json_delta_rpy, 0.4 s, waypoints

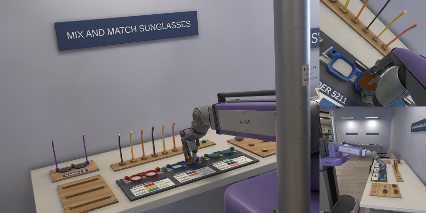R 661 13 27, 2 -2 -100, 100 1 2, 29, tips 16 23 122, 24 67 123, 6 68 123, -8 29 65, -17 31 57. Base. Camera -443 560 534, 91 -36 -22, -39 -92 -10

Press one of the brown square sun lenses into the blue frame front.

{"arm": {"position": {"x": -0.1, "y": 0.0, "z": -0.9}, "thumb": {"thumb_x": -0.1, "thumb_y": -1.1, "thumb_z": 0.0}, "index": {"index_x": 0.0, "index_y": 1.0, "index_z": 0.0}, "middle": {"middle_x": 0.0, "middle_y": 1.1, "middle_z": 0.1}, "ring": {"ring_x": 0.0, "ring_y": 0.0, "ring_z": 1.0}, "little": {"little_x": 0.5, "little_y": 0.0, "little_z": 0.6}}}
